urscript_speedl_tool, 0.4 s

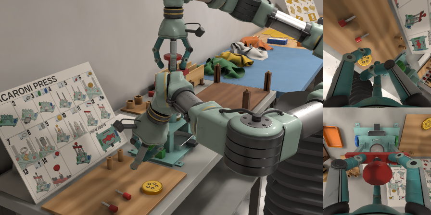R 34 345 1229, -1 100 0, -86 -1 -51, 60, tips 0 -37 147, 33 19 147, -34 19 147. L -66 510 937, -36 89 28, -73 -46 51, 36, tips 0 -29 102, 22 -13 149, -21 -11 148. Base. Camera 620, 0 37 93, 100 0 0

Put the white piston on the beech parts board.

speedl(in_tool([0.000, 0.002, 0.000, 0.00, 0.00, 0.00]), a=5) # right
rq_move(173) # right
set_thumb([0.000, 0.019, 0.000]) # right
set_index([-0.011, -0.006, 0.000]) # right
set_middle([0.011, -0.006, 0.000]) # right
speedl(in_tool([-0.141, 0.104, -0.140, 0.66, 0.07, -0.14]), a=5) # left
rq_move(191) # left
set_thumb([0.000, 0.000, 0.000]) # left
set_index([-0.003, 0.003, -0.003]) # left
set_middle([0.001, 0.001, -0.002]) # left
set_base([0.000, 0.000, 0.000])
